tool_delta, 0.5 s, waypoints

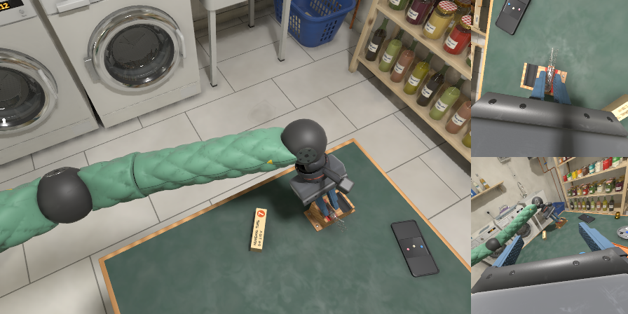R 140 463 -146, 15 17 98, 96 20 -18, 110. L 212 709 332, 40 88 -24, -85 26 -46, 16. Camera 1521, 0 83 55, 100 0 0

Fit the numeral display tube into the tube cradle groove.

R500500500500500500500 L500501499500500500498
